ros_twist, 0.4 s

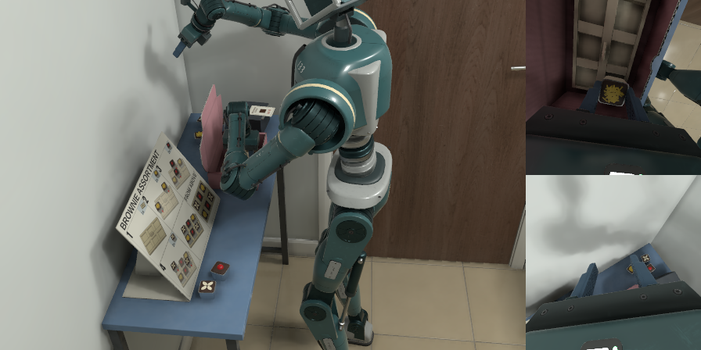R 561 -187 411, 63 -15 -76, -23 -97 1, 58. L 358 -80 69, 2 -8 -100, -99 -11 -1, 42. Base. Camera -205 1414 1273, 25 -74 -62, -96 -27 -6

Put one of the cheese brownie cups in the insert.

right_twist: {linear: {x: 0.000, y: 0.000, z: 0.000}, angular: {x: 0.00, y: 0.00, z: 0.00}}
right_gripper: {position: 0.058}
left_twist: {linear: {x: -0.005, y: 0.011, z: -0.074}, angular: {x: 0.00, y: 0.00, z: 0.03}}
left_gripper: {position: 0.039}
cmd_vel: {linear: {x: 0.000, y: 0.000}, angular: {z: 0.000}}
